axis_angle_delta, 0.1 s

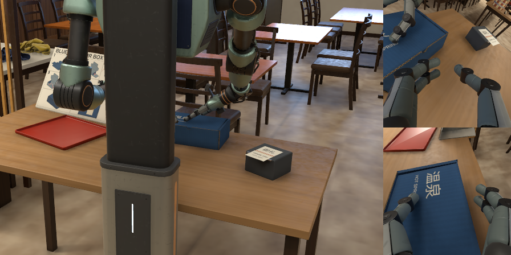R 567 38 84, 3 81 -58, 99 -11 -11, 101, tips 0 -60 145, 12 58 147, -12 57 147. L 367 60 127, 27 -81 -52, -84 -47 29, 24, tips 0 21 146, 12 -20 147, -12 -20 147. Base. Camera -1302 -469 715, 91 25 -33, 27 -96 3

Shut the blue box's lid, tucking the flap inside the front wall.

right position: 0.0 -0.1 -0.6; rotation: -0.51 -0.86 -0.10 1.1; gripper: 9.8; thumb: 0.0 0.3 0.0; index: 0.0 0.0 0.0; middle: 0.0 0.0 0.0
left position: 0.1 0.0 0.0; rotation: 0.06 1.00 -0.03 0.1; gripper: 2.4; thumb: 0.0 0.0 0.0; index: 0.0 0.0 0.0; middle: 0.0 0.0 0.0
base: 0.0 0.0 0.0
